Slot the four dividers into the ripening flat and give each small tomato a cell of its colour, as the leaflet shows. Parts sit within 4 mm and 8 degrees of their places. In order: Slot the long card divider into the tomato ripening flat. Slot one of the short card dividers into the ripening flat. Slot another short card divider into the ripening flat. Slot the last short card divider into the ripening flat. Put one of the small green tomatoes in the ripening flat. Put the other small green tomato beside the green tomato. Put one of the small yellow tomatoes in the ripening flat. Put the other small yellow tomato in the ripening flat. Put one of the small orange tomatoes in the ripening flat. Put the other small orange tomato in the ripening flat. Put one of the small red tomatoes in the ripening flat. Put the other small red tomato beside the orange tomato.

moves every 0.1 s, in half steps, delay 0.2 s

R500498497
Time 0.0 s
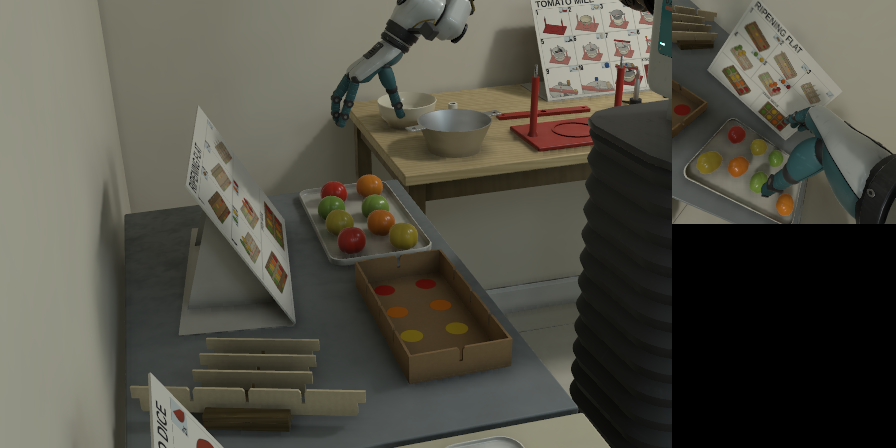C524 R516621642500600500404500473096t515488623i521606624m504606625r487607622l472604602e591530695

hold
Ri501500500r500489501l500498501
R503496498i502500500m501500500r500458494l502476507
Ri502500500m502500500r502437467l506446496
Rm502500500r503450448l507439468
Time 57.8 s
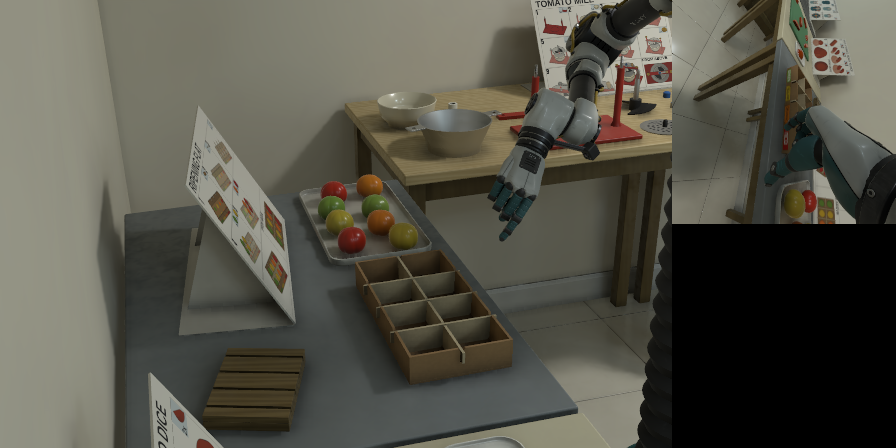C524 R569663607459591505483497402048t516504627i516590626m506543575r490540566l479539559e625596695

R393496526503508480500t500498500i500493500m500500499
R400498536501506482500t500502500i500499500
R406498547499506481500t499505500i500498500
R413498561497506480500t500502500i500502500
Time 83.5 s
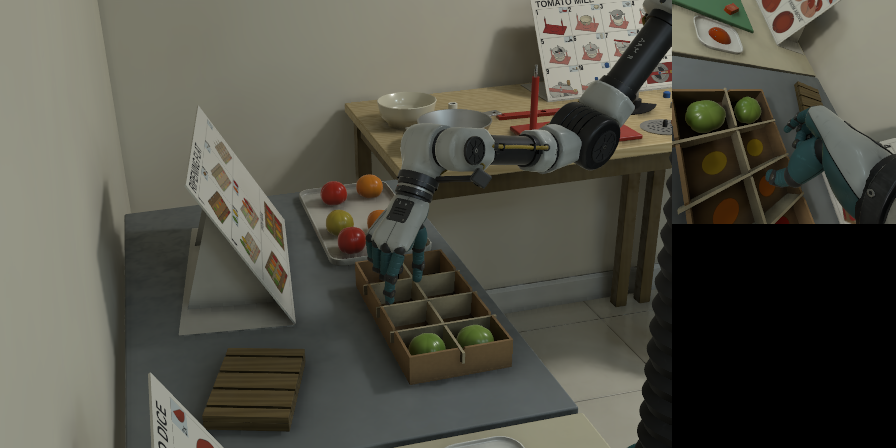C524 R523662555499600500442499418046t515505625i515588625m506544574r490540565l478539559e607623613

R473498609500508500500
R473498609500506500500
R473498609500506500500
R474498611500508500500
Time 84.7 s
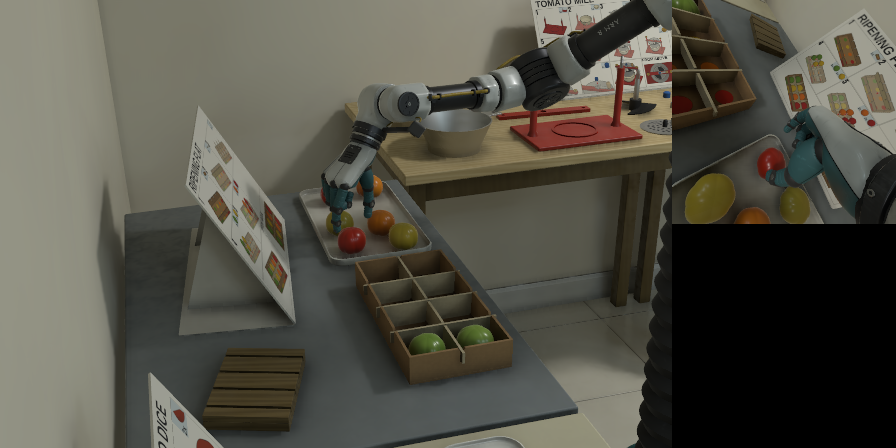C524 R504663624500600500430499428046t515505625i515588625m506543574r490540566l478539559e598608660

R484498573
R491496549503504500500
R497496522
hold
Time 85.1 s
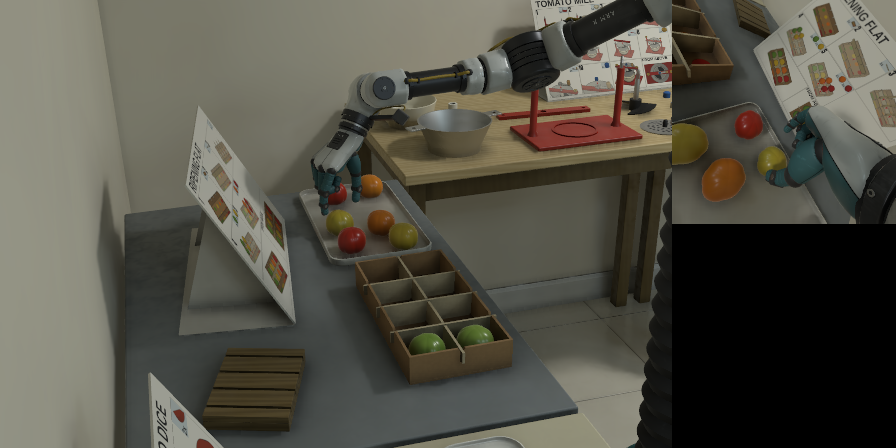C524 R499664642500600499428499431046t515505625i515588625m506543574r490540566l478539559e595602662

R504496499500500500500
R506496498
hold
hold
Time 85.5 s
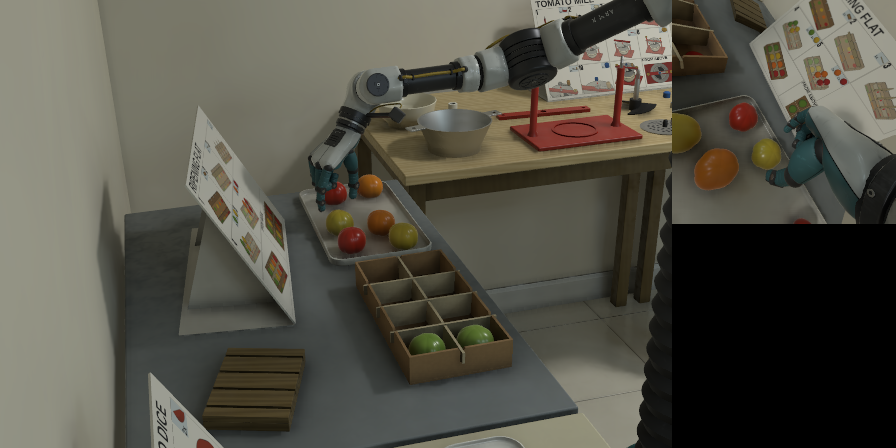C524 R499664644500600500427500432046t515505625i515588625m506543574r490540566l478539559e594602661

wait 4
R503506498t500501500i500497500
R505518496t500506500i501493500m500500498r500500499l501500499
R505530496t500501500i500498500m500500499r500499500l501500500
R504536499t500506500i500494500m500500499r500500499l500500499
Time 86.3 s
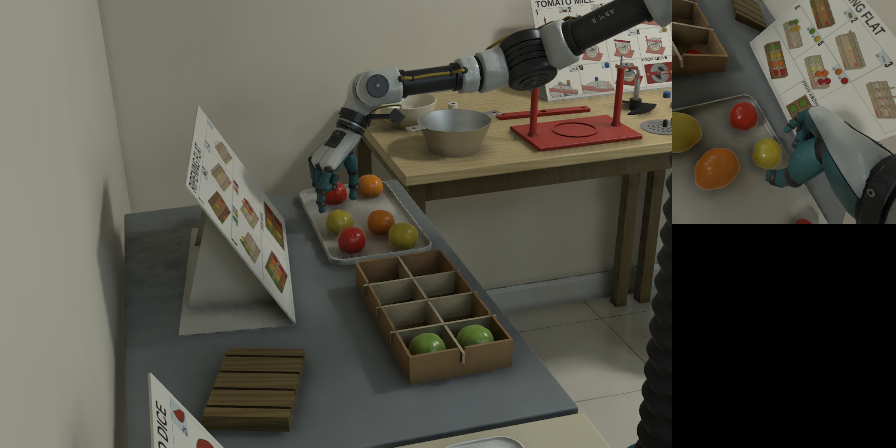C524 R499666643500600500427500432042t515507625i515585625m506543574r490540566l479539559e594602660

R504530499t500501500i500501500m500500501r500500501l500500501
R506520498
R504506499t500498500i500503500
Rt500499500
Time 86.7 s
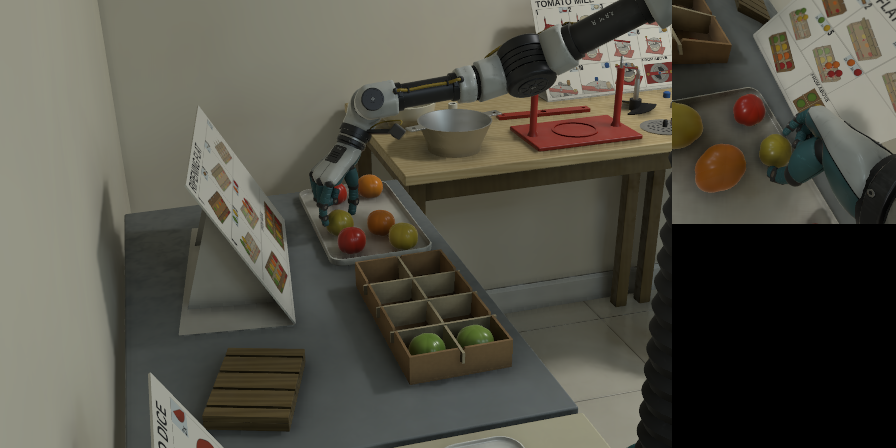C524 R499673643500600500427500432038t515510625i515583625m506543574r490540566l479539560e592603655

hold
Rt500504500i500495500
hold
Rt500504500i500495500
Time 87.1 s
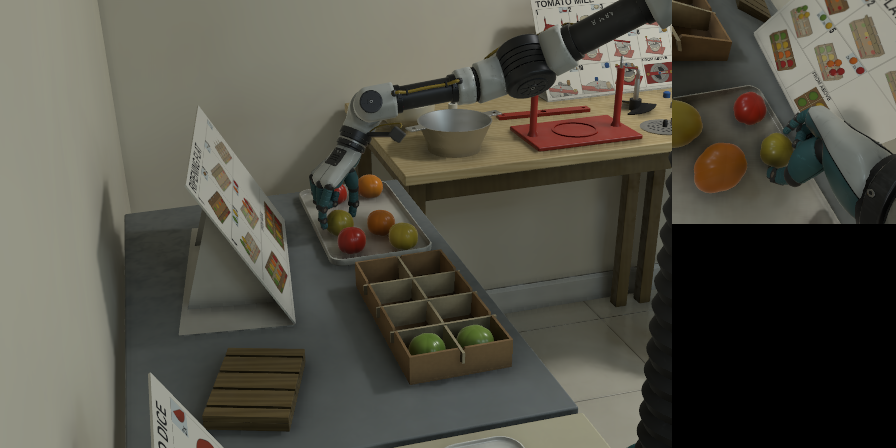C524 R499673643500600500427500432039t515510625i515583625m506543574r490540566l479539560e592603654

Rt500503500i500495500
Rt500503500i500495500
Rt500503500i500495500
Rt500501500i500499500
Rt500505499i500495499m500500499r500500499l500500499
Rt501509499i501491499m500500497r500500497l500500497
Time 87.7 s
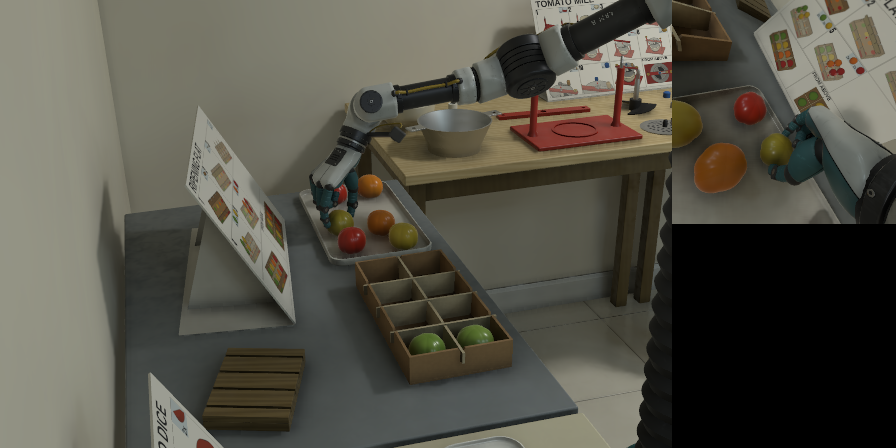C524 R499673643500600500427500432030t515514624i515576625m506544573r490540566l479539559e592603654

Rt501511498i501489498l501500497
Rm500500497r500500497
Rt500512498i501488498m500500497r500500497l501501498
R506494498t500512499m500500497r500500497l500500498
Rm500500497r500500497l500500498
Rm500500497r500500497l500500498
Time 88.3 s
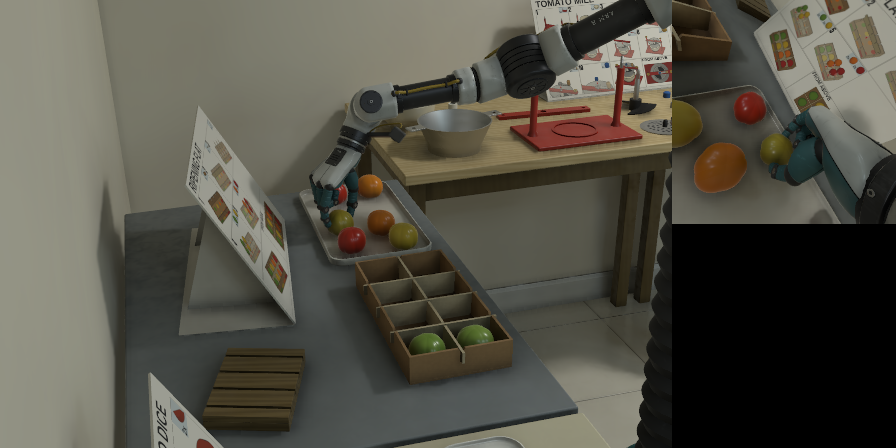C524 R499673644500600500427500432028t515516624i515575625m506544569r490540562l479540556e592603654

hold
Rm500500497r500501497l500501498
hold
R506492498
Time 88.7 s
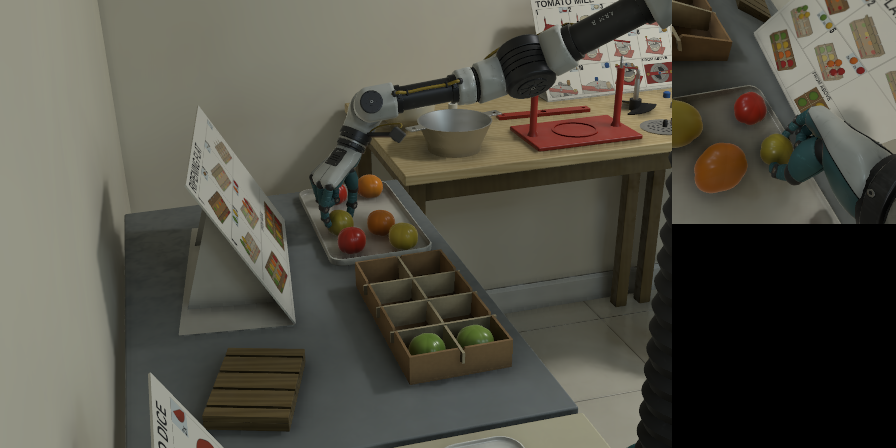C524 R499673643500600500427500432027t515516624i515574625m506544566r490540559l479540553e592603654

Rm500501498r499501499l500501498
hold
hold
R507490500r500502499
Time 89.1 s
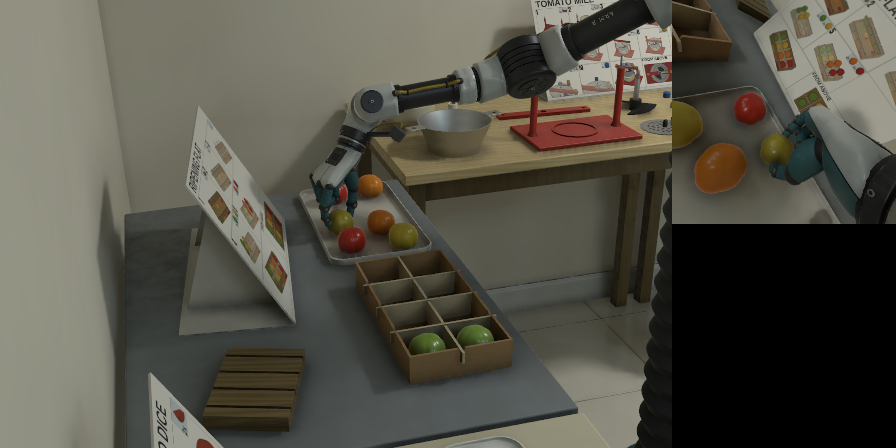C524 R499673643500600500427500432028t515516624i515574625m506545563r490541557l478542551e592604654

R507484500
R506470498
R504456499
R506444498
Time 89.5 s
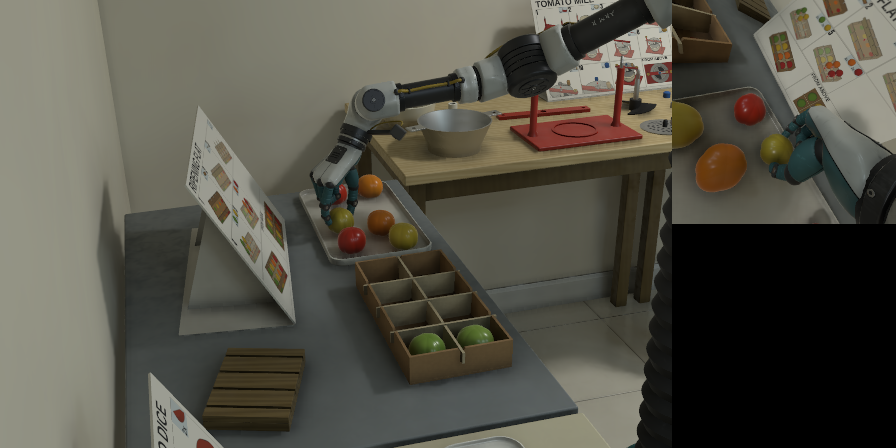C524 R499671643500600500427500432028t515516624i515574625m506545563r490543556l478542551e593604657

R507440492
R511446475500498500500
R517458453500496500500
R525476422500494500500
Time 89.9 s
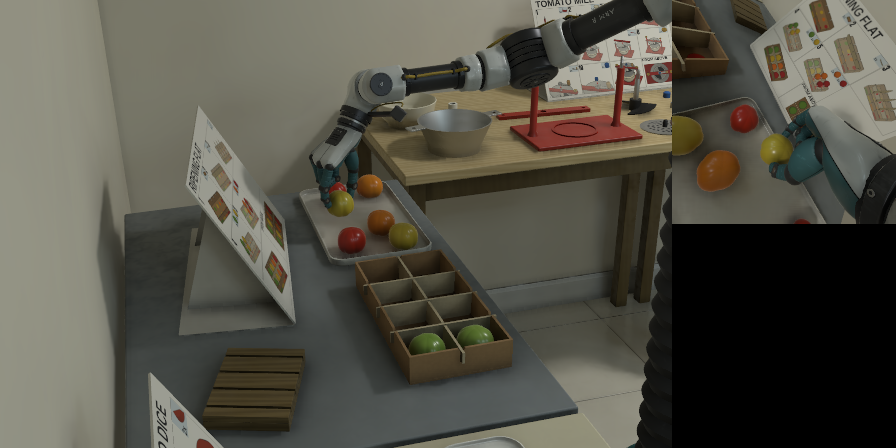C524 R500660641500600500427500431028t515516624i515574625m506545563r490543556l478542551e596601664

R529488402500494500500
R532496392499492498500
R531496390499492498500
R530496392500492500500
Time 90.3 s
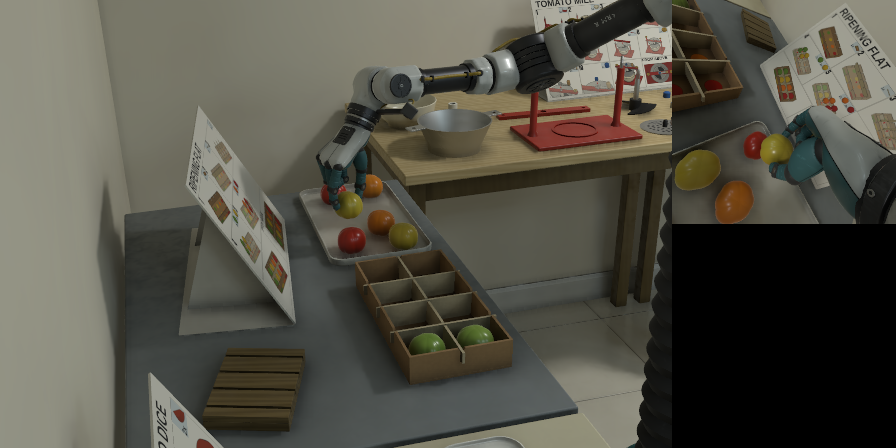C524 R505658623500600500431500428028t515516624i515574625m506545563r490543556l478542551e598607662

R533496389498492501500
R532496392500492500500
R533496389500492500500
R532496392500492500500
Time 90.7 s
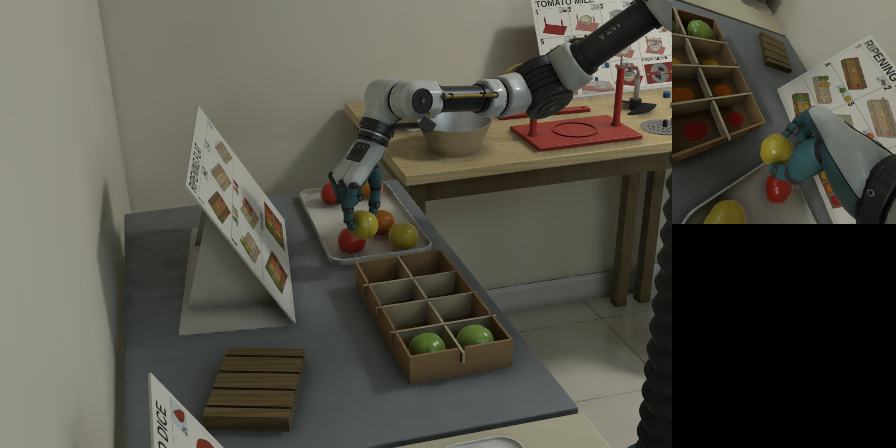C524 R511658600500600500435500424028t515516624i515574625m506545563r490543556l478542551e600616649

R532496392500490500500
R531496390500490500500
R533496389500492500500
R532496392501492502500
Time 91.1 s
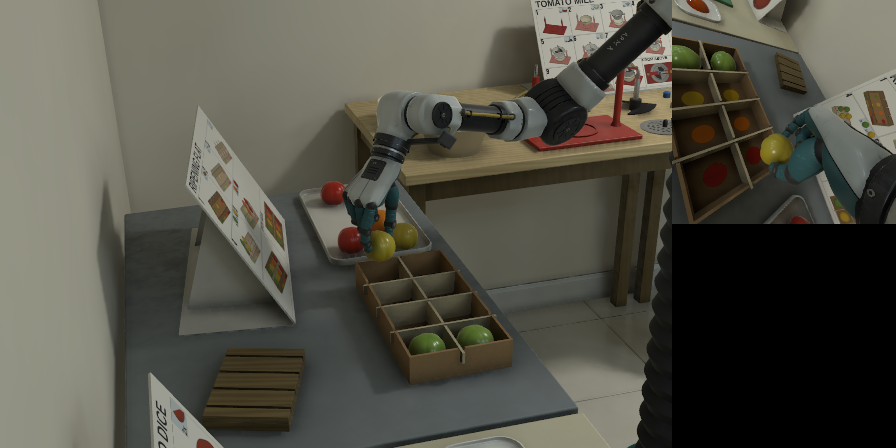C524 R518658577500600500440500420028t515516624i515574625m506545563r490543556l478542551e602622630

R532496392500492503500
R530496396498492501500
R529496404500494500500
R522494429500496500500
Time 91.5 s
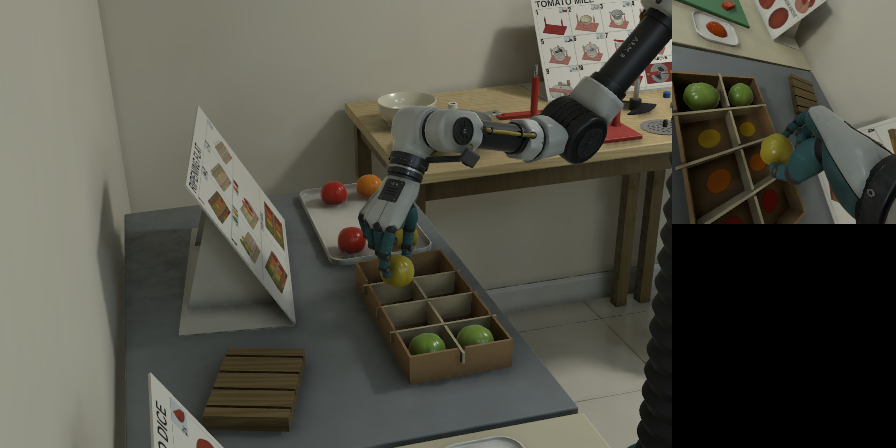C524 R524658555500600500445500417028t515516624i515574625m506545563r490543556l478542551e606623611

R516496451500496500500
R508496477
hold
R503494500
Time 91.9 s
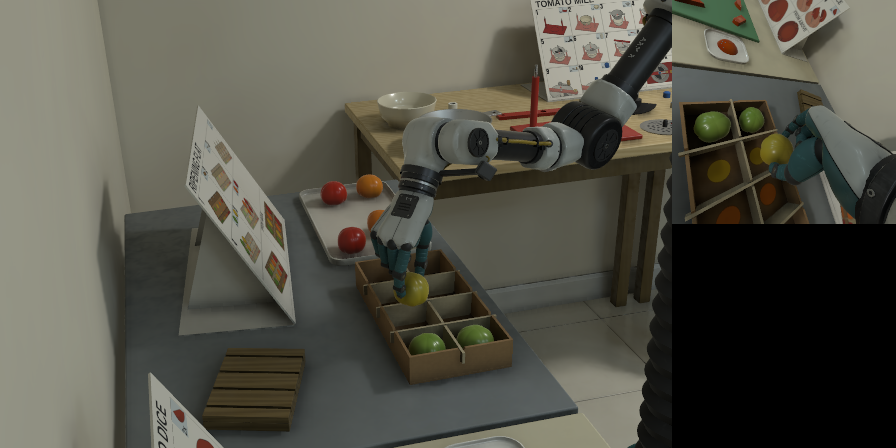C524 R527658544500600500447500415028t515516624i515574625m506545563r490543556l478542551e608621602

hold
hold
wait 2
R500498500
hold
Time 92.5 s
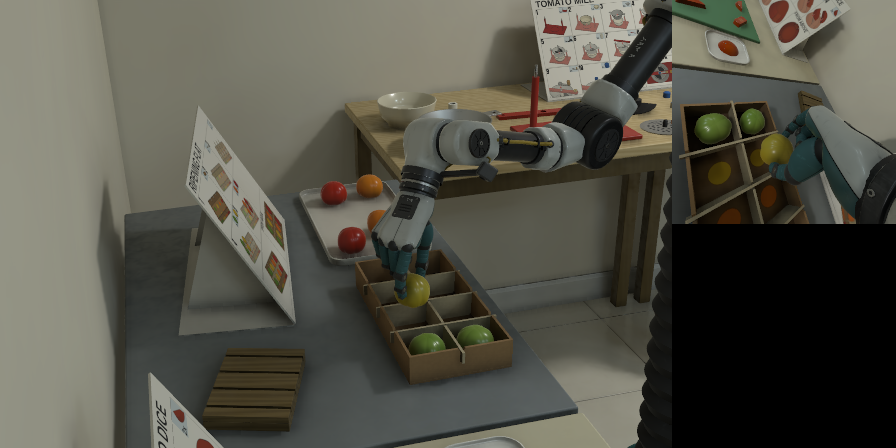C524 R527658544500600500447500415028t515516624i515574625m506545563r490543556l478542551e608621602

R501496502
hold
hold
hold
